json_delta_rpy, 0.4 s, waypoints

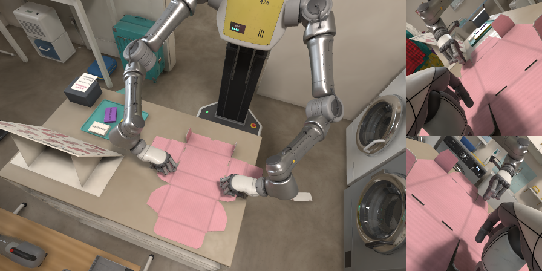R 740 -142 23, 13 24 -96, -5 97 23, 31, tips 14 17 123, 17 80 123, 7 47 80, -11 43 71. L 735 132 23, 14 -23 -96, 1 97 -24, 31, tips 14 -17 123, 17 -80 123, 7 -47 81, -11 -43 71. Base. Camera 1080 91 896, -53 -14 -84, -32 94 5

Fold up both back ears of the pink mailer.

{"right": {"position": {"x": -1.2, "y": 18.1, "z": 31.1}, "rotation": {"roll": 0.7, "pitch": 0.0, "yaw": 0.0}, "grip": 0.14, "thumb": {"thumb_x": 2.1, "thumb_y": 10.5, "thumb_z": -2.1}, "middle": {"middle_x": 0.0, "middle_y": 0.0, "middle_z": -0.1}, "ring": {"ring_x": 0.0, "ring_y": 0.0, "ring_z": 0.1}}, "left": {"position": {"x": -0.5, "y": -18.9, "z": 31.3}, "rotation": {"roll": -0.3, "pitch": -0.1, "yaw": -0.2}, "grip": 0.13, "thumb": {"thumb_x": 2.1, "thumb_y": -10.3, "thumb_z": -2.1}, "index": {"index_x": 0.1, "index_y": -0.6, "index_z": -0.1}, "middle": {"middle_x": -0.1, "middle_y": -0.1, "middle_z": 0.6}, "ring": {"ring_x": 0.0, "ring_y": 0.0, "ring_z": 0.1}}, "base": {"forward": -0.1, "left": -0.2, "turn_left": 0.0}}
